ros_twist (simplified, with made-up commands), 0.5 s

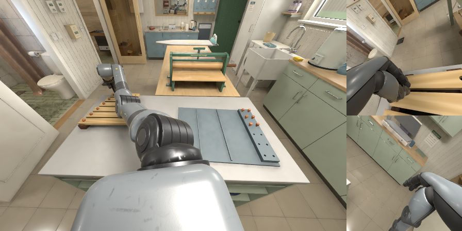R 584 -68 340, 0 0 -100, 100 0 0, 96, tips 17 -13 122, 29 106 123, 6 107 125, -18 107 121. L -273 866 113, 1 -1 -100, 41 -91 1, 0, tips 17 -41 123, 24 -52 125, 6 -49 124, -13 -41 61. Base. Head 83 45. Camera 58 81 588, 9 71 -70, 99 -12 0

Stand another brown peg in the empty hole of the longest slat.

right_twist: {linear: {x: 0.000, y: 0.000, z: 0.000}, angular: {x: 0.00, y: 0.00, z: 0.00}}
right_gripper: {position: 0.096}
right_thumb: {thumb_x: 0.000, thumb_y: 0.000, thumb_z: 0.000}
right_index: {index_x: 0.000, index_y: 0.000, index_z: 0.000}
right_middle: {middle_x: 0.000, middle_y: 0.000, middle_z: 0.000}
right_ring: {ring_x: 0.000, ring_y: 0.000, ring_z: 0.000}
left_twist: {linear: {x: 0.178, y: 0.003, z: 0.002}, angular: {x: 0.00, y: 0.00, z: -0.15}}
left_gripper: {position: 0.023}
left_thumb: {thumb_x: -0.001, thumb_y: 0.033, thumb_z: 0.004}
left_index: {index_x: 0.002, index_y: -0.032, index_z: 0.001}
left_middle: {middle_x: 0.000, middle_y: -0.034, middle_z: 0.004}
left_ring: {ring_x: 0.000, ring_y: 0.002, ring_z: 0.012}
cmd_vel: {linear: {x: 0.000, y: 0.000}, angular: {z: 0.000}}
head: {pan: 0.00, tilt: 0.00}
